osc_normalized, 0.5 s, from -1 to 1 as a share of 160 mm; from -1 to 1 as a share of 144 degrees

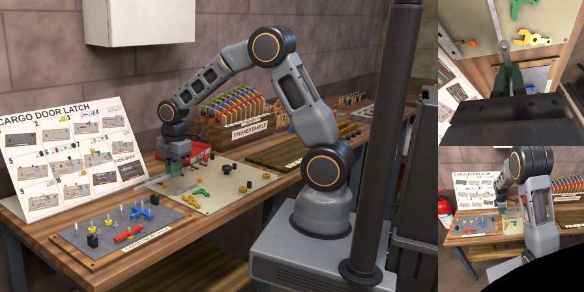R 502 -2 94, 0 -1 -100, -97 24 0, 9. Base. Camera -83 941 562, 40 -86 -33, -90 -43 3

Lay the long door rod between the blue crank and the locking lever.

[-0.009, 0.721, -0.007, -0.003, 0.000, -0.004, 1.00, 0.000, 0.000, 0.000]
